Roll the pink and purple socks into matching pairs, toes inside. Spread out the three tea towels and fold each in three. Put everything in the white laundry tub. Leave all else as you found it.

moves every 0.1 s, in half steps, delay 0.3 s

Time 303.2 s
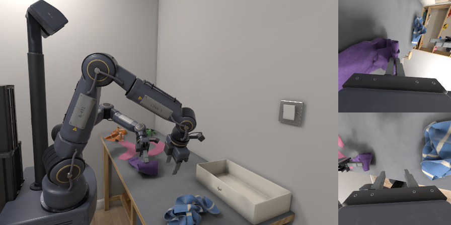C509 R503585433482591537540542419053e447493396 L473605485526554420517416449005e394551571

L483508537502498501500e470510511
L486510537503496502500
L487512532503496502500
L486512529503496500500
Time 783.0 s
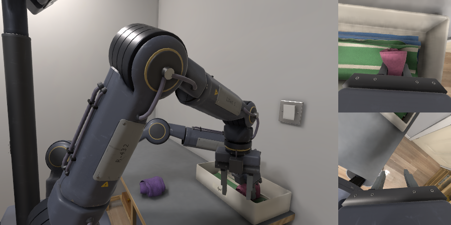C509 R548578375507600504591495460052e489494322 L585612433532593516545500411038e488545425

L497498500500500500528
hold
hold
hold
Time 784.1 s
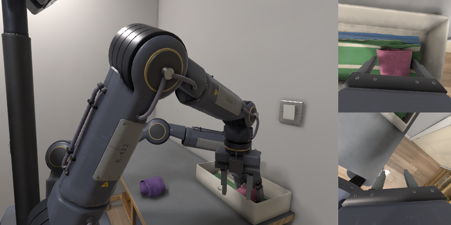C509 R548578375507600504591495460052e489494322 L585612433532593516545500411102e488546425

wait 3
L494486498
L492474497500500497500
L490458497501502496500
L486450495
L483446493501500498500
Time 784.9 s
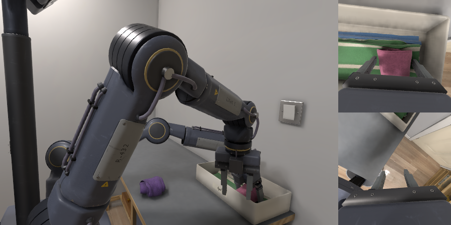C509 R548578375507600504591495460052e489494322 L584610433532593516545500411102e487543426

L480448493
L479446495
L477450494
L481462496
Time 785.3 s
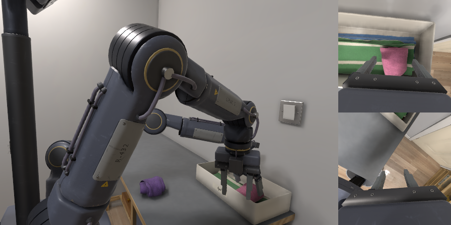C509 R548578375507600504591495460052e489494322 L582600432534593517544500410102e483533426

L484470498
L490484500
hold
hold
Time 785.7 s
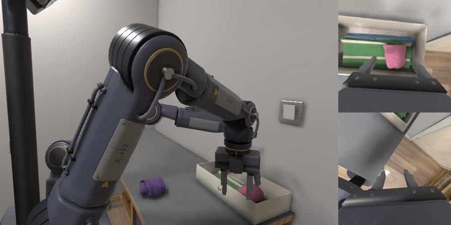C509 R548578375507600504591495460052e489494322 L578591431534593517544500410102e480526426

hold
L485496504
L469494509499500502500
L447490516498500503500
L430492521496500505500
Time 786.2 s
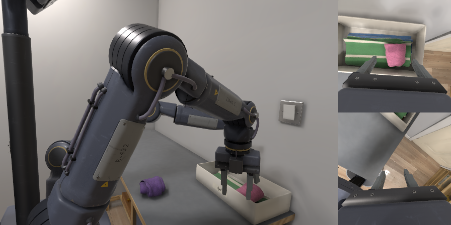C509 R548578375507600504591495460052e489494322 L577590431534593517544500410102e479525426

L418492522496500505500e444444536
L412494523498500506500
L409494523497500508500
L409496520497500508500
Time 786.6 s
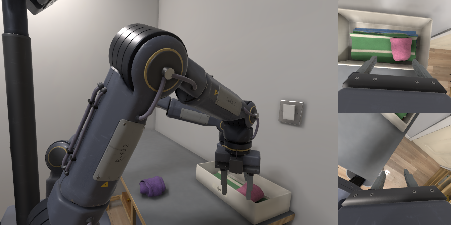C509 R548578375507600504591495460052e489494322 L565588435531594515544500410102e468513432

L410498519495500506500
L410498519497500508500
L411498517498500506500
L409500513498500506500
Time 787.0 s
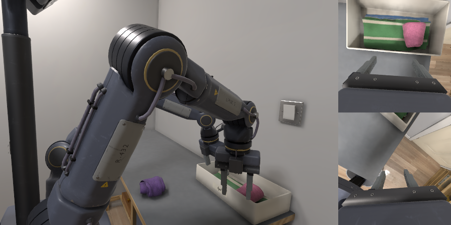C509 R548578375507600504591495460052e489494322 L546587439527595513544500410102e454503438

L409504510496500505500
L410508512496500505500
L410510512498500506500
L408514508498500506500
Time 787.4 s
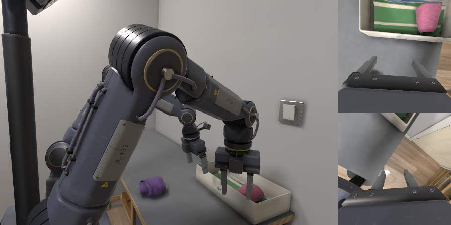C509 R548578375507600504591495460052e489494322 L526588443523597511544500410102e440496442

L409518506498500506500
L410520504498500506500
L416520503496500505500
L423520501
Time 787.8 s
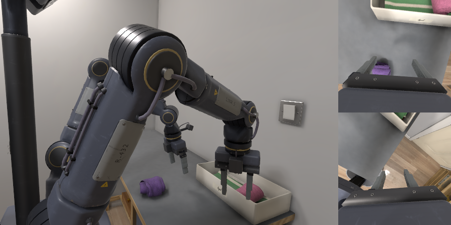C509 R548578375507600504591495460052e489494322 L507591445520598509544499410102e427492444

L443516501499500504500
L461510499
L480504500
hold
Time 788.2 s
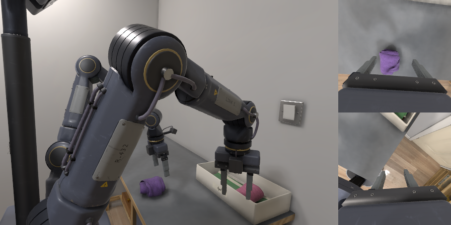C509 R548578375507600504591495460052e490494322 L490595446517598508544499410102e416491445

hold
hold
hold
hold
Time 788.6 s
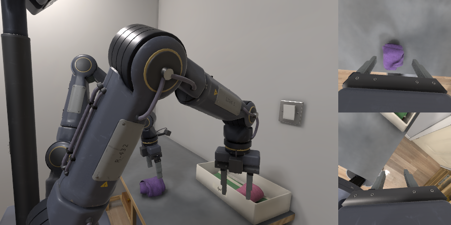C509 R548578375508600504591495460052e490494322 L486596446516598508544500410102e415491445

L500500497
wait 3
L498504499500498500508
L496512499
L494522498500500497500
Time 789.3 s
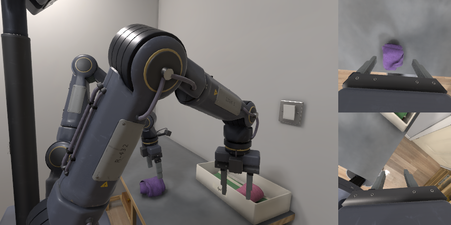C509 R548578375508600504591495460052e490494322 L487596446516598508544500410102e415491445

L494528498501500496500
L494534498
L496534499502500497500
L496536499
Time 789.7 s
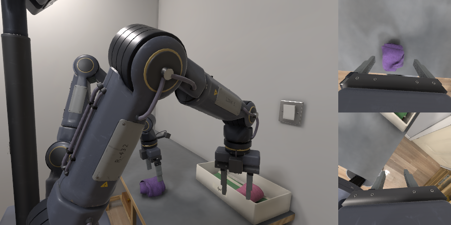C509 R548578375508600504591495460052e490494322 L486601445517598508545499411110e417491445

L498536499
L500536500501500498500
L502536501
L504534501501500498500
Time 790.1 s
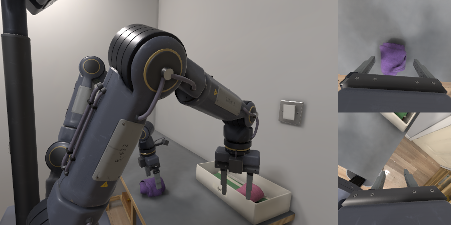C509 R548578375508600504591495460052e490494322 L485609445518598509545500411110e424492445

L503532502
L503522502500500497500
L502514501
L500508500
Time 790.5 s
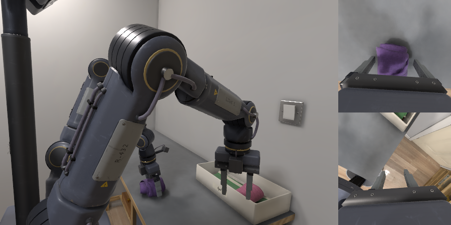C509 R548578375508600504591495460052e489494322 L486617446519598510545500410110e432494444

hold
hold
hold
L498498499500500500497
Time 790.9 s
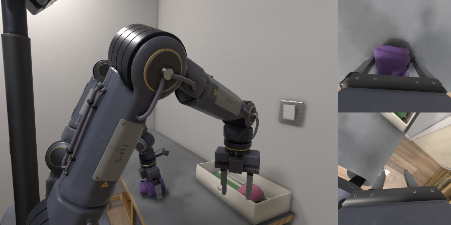C509 R548578375508600504591495460052e489494322 L487619446520598509545499411110e435495444

L498498499500500500496
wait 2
L497498500500500500497
hold
L498500499501500498497
hold
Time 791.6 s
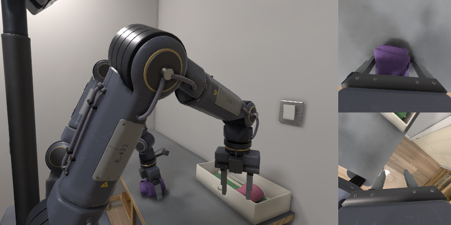C509 R548578375508600504591495460052e489494322 L487619446520598509545499411103e435495444

L500500500500500500497
hold
L497498500500500500497
hold
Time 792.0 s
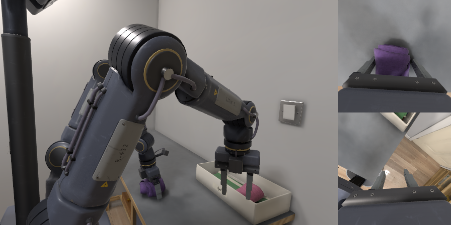C509 R548578375508600504591495460052e489494322 L487619446521597510545499411097e435494443

L498498499500500500497
hold
L498500499500500500497
hold
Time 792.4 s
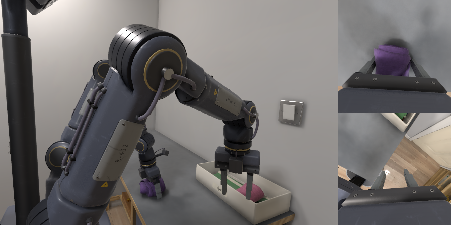C509 R548578375508600504591495460052e489494322 L487619446520597510545499411091e435494443

L498498499500500500497
hold
L500498500500500500497
hold
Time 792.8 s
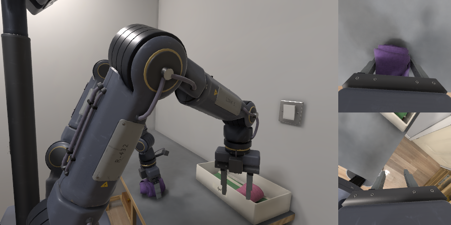C509 R548578375508600504591495460052e489494322 L487619446520597509545499410085e435494443

L497500500500500500497
hold
L498500499500500500497
hold
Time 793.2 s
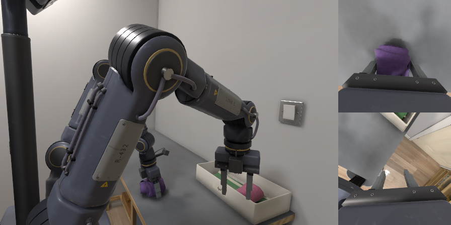C509 R548578375508600504591495460052e489494322 L487619446520598509545499410079e435495444

L498498499501500498497
hold
L498498499500500500497
hold
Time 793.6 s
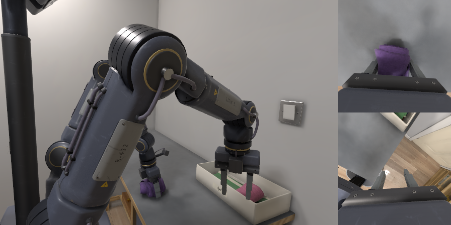C509 R548578375508600504591495460052e489494322 L487619446520597509545500410073e435494443

L500500500500500500497
hold
L497498500500500500497
L497498500
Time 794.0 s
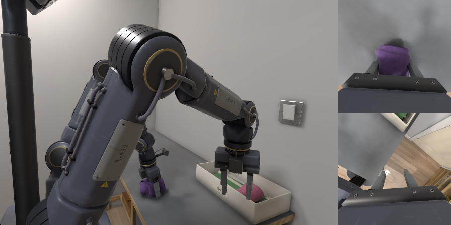C509 R548578375508600504591495460052e489494322 L487619446520597510545500410067e435494443

L498500499500500500497
hold
L500498500500500500497
hold
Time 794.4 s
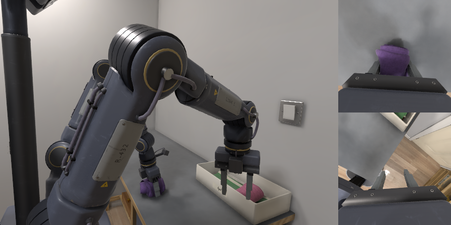C509 R548578375508600504591495460052e489494322 L487619446520597510545500410061e435494443

L497500500500500500497
hold
L498500499500500500497
hold
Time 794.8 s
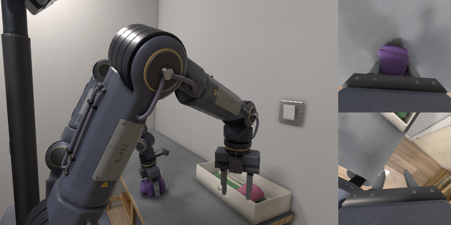C509 R548578375508600504591495460052e489494322 L487619446520597510545500410056e435495444

L498498499500500500497
hold
L498500499500500500497
hold
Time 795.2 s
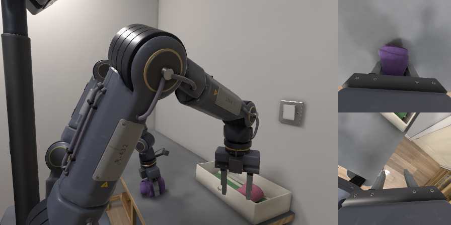C509 R548578375508600504591495460052e489494322 L487619446520598510545500410050e435495444

L499498502501500498497
hold
L498500499500500500497
hold
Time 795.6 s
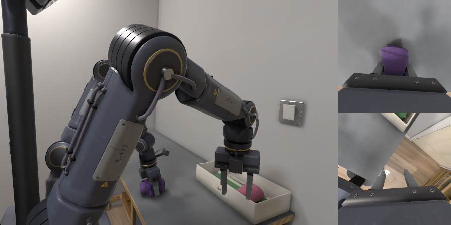C509 R548578375508600504591495460052e489494322 L487619446520597510545500410045e435494443

L498500499500500500497
hold
L497500500500500500497
hold
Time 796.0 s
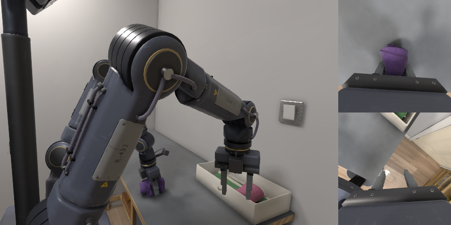C509 R548578375508600504591495460052e489494322 L487619446520597510545500410039e435494443

L498500499500500500497
hold
L498500499500500500497
hold
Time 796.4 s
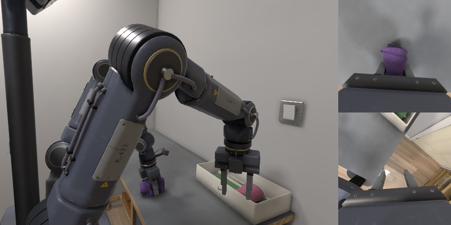C509 R548578375508600504591495460052e489494322 L487619446520597510545500410035e435494443

L498500499500500500497
hold
L500500500500500500497
hold
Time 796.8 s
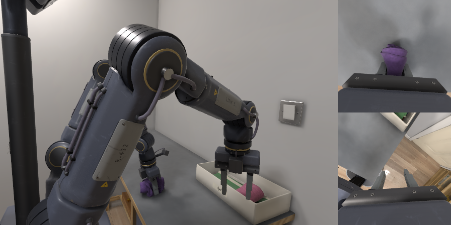C509 R548578375508600504591495460052e489494322 L487619446520597510545500411030e435494443

L497494500
L497492500
hold
hold
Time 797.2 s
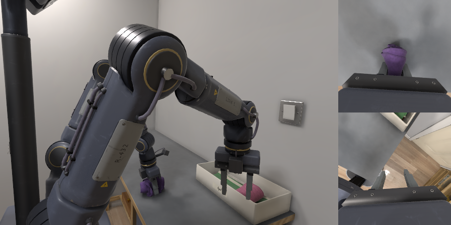C509 R548578375508600504591495460052e489494322 L487619446520597510545500411028e434494443

hold
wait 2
L498490499
L498480499
L500468500
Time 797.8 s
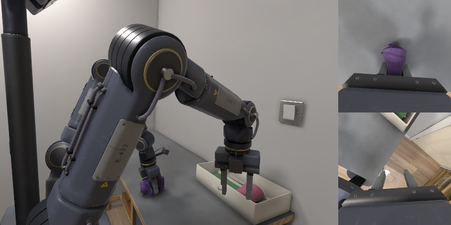C509 R548578375508600504591495460052e489494322 L487618446520597510545500411028e434494444

L502458501
L502450501
L504446501
L510444503
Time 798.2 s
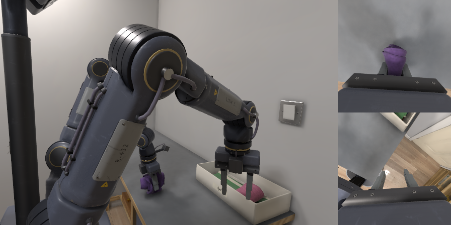C509 R548578375508600504591495460052e489494322 L487612446520597510545500411028e427492444

L518446506501500498500
L521448508
L526448509
L529454511501500498500
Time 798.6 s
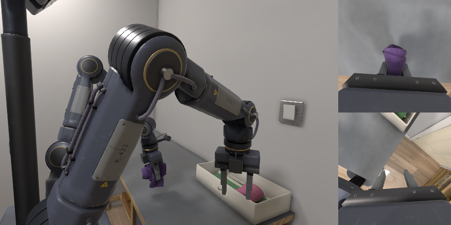C509 R548578375508600504591495460052e490494322 L490600447521597510545500411028e419491445

L532460511
L533464512
L533470512
L537472514501500498500
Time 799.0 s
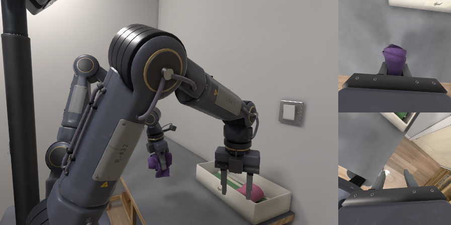C509 R548578375508600504591495460052e490494322 L496590449522597510545500410028e417491445

L539472514
L543476516
L545478516
L549480518501500498500
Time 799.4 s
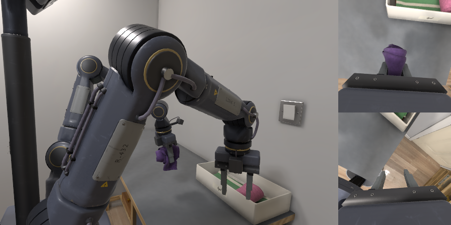C509 R548578375508600504591495460052e489494322 L505584452522597511545500411028e421491445

L552482520
L550486519
L545490516
L535494513
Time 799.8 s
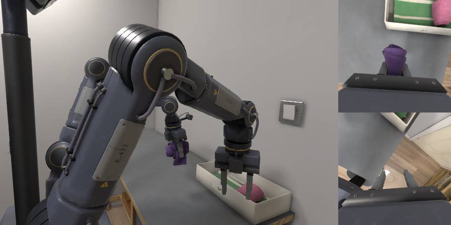C509 R548578375508600504591494460052e489494322 L516579456522597511545500411028e430494446

L523496509501500498500
hold
L502498501
hold
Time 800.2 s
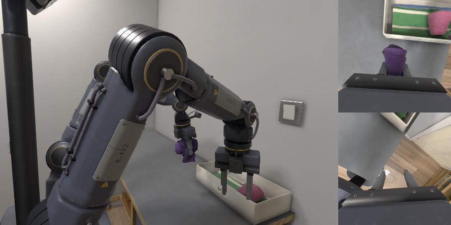C509 R548578375508600504591495460052e489494322 L524578459523597511545500411028e437496446

hold
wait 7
L505498504
L513498507
L523498512501500498500
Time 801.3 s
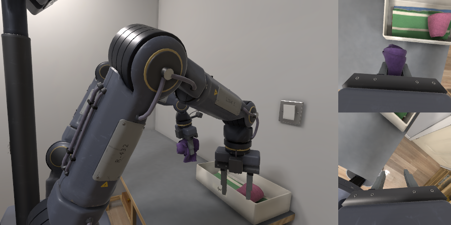C509 R548578375508600504591495460052e489494322 L524578459523597512545500411028e437496446

L531500515
L538500520501500496500
L540500519
L539498518502500497500
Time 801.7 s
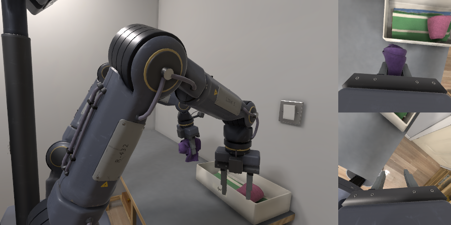C509 R548578375508600504591495460052e489494322 L528578462523596512545500411028e441498447

L539498518502500497500
L536500519
L537502517501500496500
L537500517
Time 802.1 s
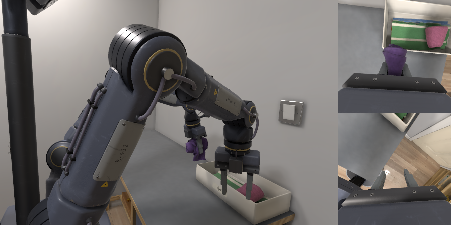C509 R548578375508600504591495460052e489494322 L539578466526596513545500411028e448502448

L534500517502500497500
L533502516
L533502516502500497500
L532502513
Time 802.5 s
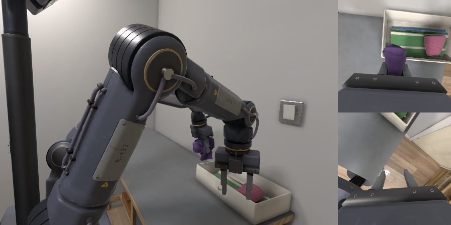C509 R548578375508600504591495460052e489494322 L546579470527595513545500411028e455507448

L532504513
L534512515
L533520516
L529528514
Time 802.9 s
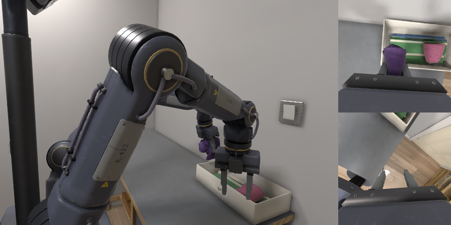C509 R548578375508600504591495460052e489494322 L554580473529595514545500411028e461513449

L527530510500502500500
L521534505499500502500
L513536502
L507538497
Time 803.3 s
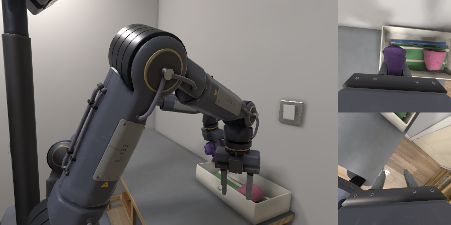C509 R548578375508600504591495460052e489494322 L561585476528595514545500410028e469521450

L506538492499500502500
L505538486
L506534482
L509530477499502502500
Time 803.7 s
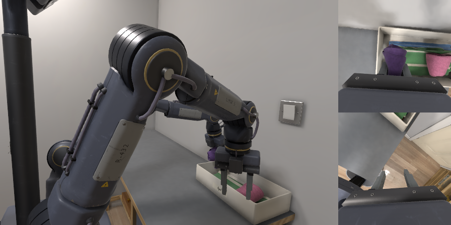C509 R548578375508600504591495460052e489494322 L564593476527595514545500411028e473527450

L511528471
L512524469499500502500
L513522468
L513520468499500502500
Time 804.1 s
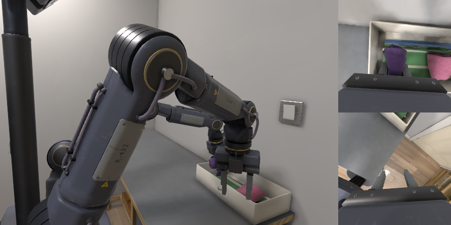C509 R548578375508600504591495460052e489494322 L566601472526596512544500410028e476531448

L513516472499500502500
L508510479499500502500
L505506486
L500502493
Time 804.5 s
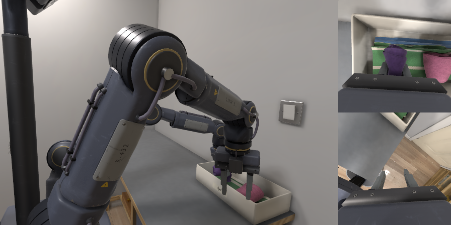C509 R548578375508600504591495460052e489494322 L570606465524596512544500410028e480535445

hold
L497498500
hold
hold
